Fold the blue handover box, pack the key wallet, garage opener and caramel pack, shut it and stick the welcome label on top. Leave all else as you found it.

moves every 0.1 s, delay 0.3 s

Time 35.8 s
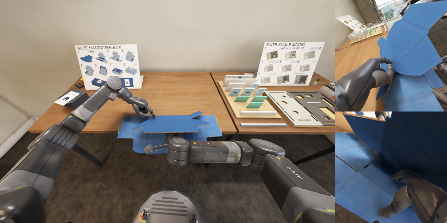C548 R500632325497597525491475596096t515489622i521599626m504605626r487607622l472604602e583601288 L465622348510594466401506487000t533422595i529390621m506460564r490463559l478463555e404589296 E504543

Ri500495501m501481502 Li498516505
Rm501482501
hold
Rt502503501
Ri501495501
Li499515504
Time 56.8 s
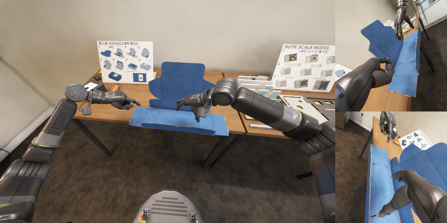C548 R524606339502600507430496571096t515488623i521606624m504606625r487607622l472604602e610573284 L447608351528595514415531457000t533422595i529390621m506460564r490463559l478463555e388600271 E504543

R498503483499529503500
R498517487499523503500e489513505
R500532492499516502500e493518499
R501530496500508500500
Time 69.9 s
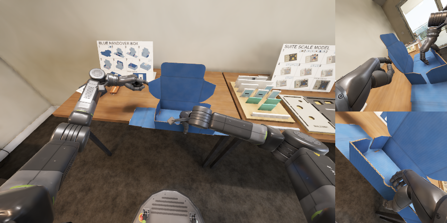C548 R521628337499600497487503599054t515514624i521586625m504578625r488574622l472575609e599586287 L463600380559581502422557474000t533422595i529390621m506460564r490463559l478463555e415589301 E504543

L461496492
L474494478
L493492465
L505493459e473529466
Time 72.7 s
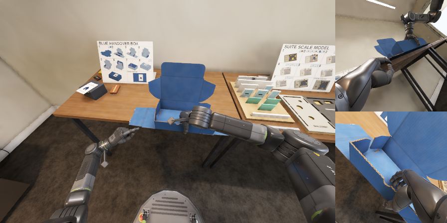C548 R521628337500600497487503599054t515514624i521587625m504579625r488574622l472575609e599586288 L448650341575546548461589475000t533422595i529390621m506460564r490463559l478463555e417630245 E504543

L506465507500508500500i499499500
L510466511501512499500
L513468511500513499500
L516469511500513499500i500497499
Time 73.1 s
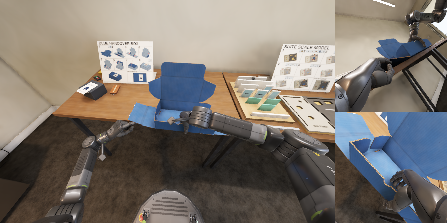C548 R521628337500600497487503599054t515514624i521587625m504579625r488574622l472575609e599586288 L448638344575548545458588476000t533422595i529392622m506460564r490463559l478463555e413628247 E504543

L519470511500512500500
L522471511500512501500i500496499
L524473510499512502500i500496498
L527476509499513503500
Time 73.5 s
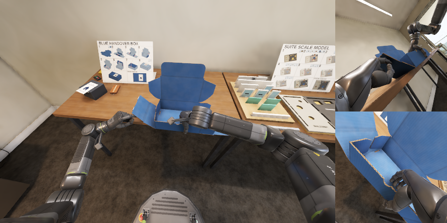C548 R521628337500600497487503599054t515514624i521587625m504579625r488574622l472575609e599586288 L454625348582547531456588483000t533422595i528392622m506460564r490463559l478463555e411624258 E504543

L530479509499513503500i501497499
L532483509499513504500i501498499
L531486508500512504500
L520491505500508503500e506489520
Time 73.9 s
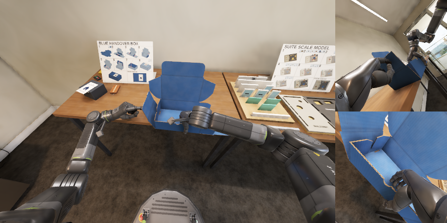C548 R521628337500600497487503599054t515514624i521587625m504579625r488574622l472575609e599586288 L465615352585550514451587492000t533422595i528389621m506460564r490463559l478463555e413619271 E504543

L509496502i501500500e501494508
Li500500501e498498501
Li500501501
hold
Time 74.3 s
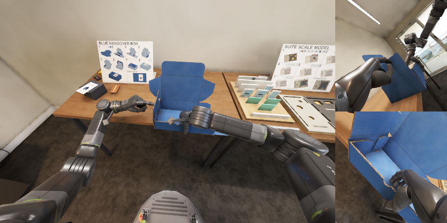C548 R521628337499600497487503599054t515514624i521586625m504579625r488574622l472575609e599586288 L473611353585553504447585498000t533422595i529388620m506460564r490463559l478463555e415615279 E504543

Lt500501502i499502500
Lt499515515i498502501m500502512
Lt494544530i496504503m499490541r500499501l501500501
Lt488571528i496503502m500459557r500499503l501499502
Lt487567516i496506503m500435547r500498506l501499503
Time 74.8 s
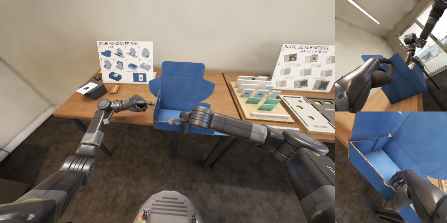C548 R521628337499600497487503599054t515514624i521586625m504579625r488574622l472575609e599586288 L473611354585553504447585498000t533425598i529390621m506461566r490463559l478463555e415615279 E504543

Lt487550501i498503501m501444521
Lt492527496
Lm501489499l500500501
Lr500499501l500500501
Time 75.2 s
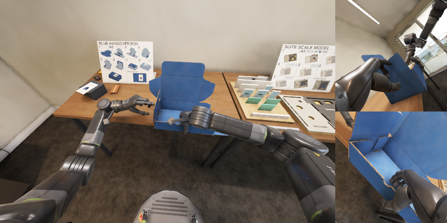C548 R521628337499600497487503599054t515514624i521586625m504579625r488574622l472575609e599586288 L473611354585553504447585498085t519500626i524394624m506405626r490461564l479462558e415615279 E504543

Li500496499
L509498497t500494501i500503500m500507500l500499501
L524494493t500488501i500509500m500512500
L531494491500500501500t500484501i500509500m500512500
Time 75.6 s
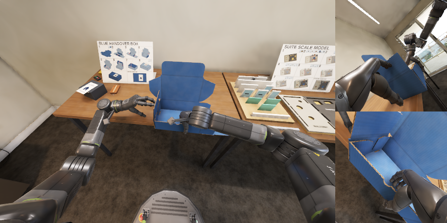C548 R521628337499600497487503599054t515514624i521586625m504579625r488574622l472575609e599586288 L473611354585553504447585498096t515512623i524398626m506394625r490460565l478462559e415615279 E504543

L526497493500501504500t500487500i501506499m500512500
L518501497500501505500t500489500i501507499m500512500
L515503499500501506500i501508500m500505500
L513504499500502508500i500503500m500505500
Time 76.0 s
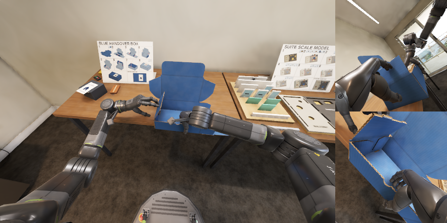C548 R521628337499600497487503599054t515514624i521586625m504579625r488574622l472575609e599586288 L482610351584555504445584498073t515496624i523408626m506408625r490460566l478461559e418617278 E504543

L512504499500502511500i500504500m500502500
L511503500500502514500t500496500i500501500
L512504500500503516500t500492500i500502500m500503500r500500499l501500499
L513505500500504517500r500500497l501500498
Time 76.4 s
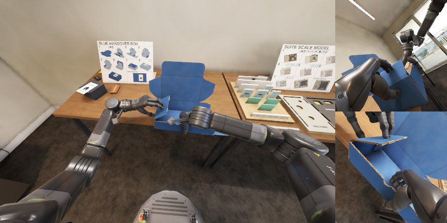C548 R521628337500600497487503599054t515514624i521586625m504579625r488574622l472575609e599586288 L486611351579562502438579499061t515491624i523414626m506415625r490460566l478461559e418616280 E504543

L513506500500503518500l501500497
L512506500500503519500r500500497
L510507500500503520500r500499498l500499498
L508507500500502516500r500499498l500499498
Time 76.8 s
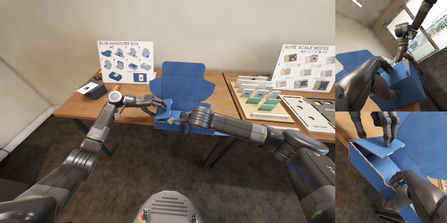C548 R521628338500600497487503599054t515514624i520586625m504579625r488574622l472575609e600586288 L489612351563577499423563501059t515490624i523416626m506418625r490460564l479461558e417610286 E504543

Lr500499498
L504504500500500502500t500494500r500499497l500499498
L503504500t500496500i500499500m500499500
Lt500497500m500498500r500500499
